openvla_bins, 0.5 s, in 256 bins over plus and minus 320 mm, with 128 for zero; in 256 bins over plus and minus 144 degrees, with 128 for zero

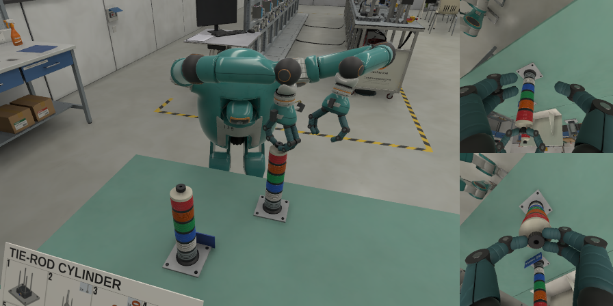R 151 -18 936, -1 85 53, 61 43 -66, 19, tips 0 -21 130, 12 16 131, -12 16 131. L 318 -55 1033, -27 91 32, 64 42 -64, 55, tips 0 36 134, 12 -36 135, -12 -35 135. Base. Camera 746, 1 -84 -54

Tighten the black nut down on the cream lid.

128 128 128 128 153 143 0 128 135 124 128 124 125 128 123 125 128 128 128 128 128 128 111 128 128 128 128 128 128 128 128 128 128 128 128
